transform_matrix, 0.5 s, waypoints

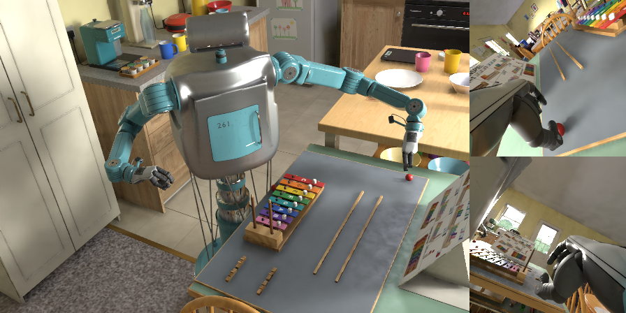R 209 -278 165, 43 66 -62, 62 28 73, 11, tips 17 28 107, 18 65 108, 6 43 74. L 397 562 69, 6 -6 -100, -77 64 -8, 24, tips 16 -20 106, 17 -74 108, 7 -44 74. Base. Camera 1516 -466 1098, -80 26 -54, 37 93 -9
right matrix: -0.651 0.623 0.434 0.209 0.702 0.278 0.655 -0.278 0.287 0.731 -0.618 0.165; gripper: 0.011; thumb: 0.017 0.028 0.107; index: 0.018 0.065 0.108; middle: 0.006 0.043 0.074
left matrix: -0.641 -0.765 0.062 0.397 -0.768 0.638 -0.056 0.562 0.003 -0.083 -0.997 0.069; gripper: 0.024; thumb: 0.016 -0.020 0.106; index: 0.017 -0.074 0.108; middle: 0.007 -0.044 0.074
base: 0.000 0.000 0.000

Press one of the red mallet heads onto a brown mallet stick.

right matrix: -0.645 0.494 0.583 0.159 0.764 0.417 0.492 -0.321 0.000 0.763 -0.647 0.180; thumb: 0.017 0.027 0.107; index: 0.018 0.066 0.108
left matrix: -0.642 -0.767 -0.002 0.403 -0.767 0.642 0.003 0.582 -0.001 0.003 -1.000 0.063; gripper: 0.023
